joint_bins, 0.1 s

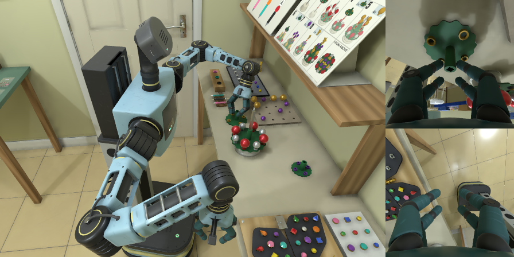R joints 139 96 -113 118 -81 115 26, 337 -421 937, 0 0 -100, -100 2 0, 32, tips 19 -24 131, 19 24 131, -19 23 131, -19 -24 131. L joints 86 79 -86 113 -64 87 7, 375 259 838, -20 -41 -89, 89 -46 1, 22, tips 19 19 131, 19 -19 131, -19 -19 131, -19 19 131. Torso joints 547. Base. Camera 340 -765 1601, -13 74 -65, 99 17 0

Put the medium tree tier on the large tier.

128 128 128 128 128 128 128 72 128 128 128 128 128 128 128 128 128 128 128 128 128 128 128 128 128 128 128 8 128 127 127 128 131 126 128 132 127 128 124 127 128 128 128 128
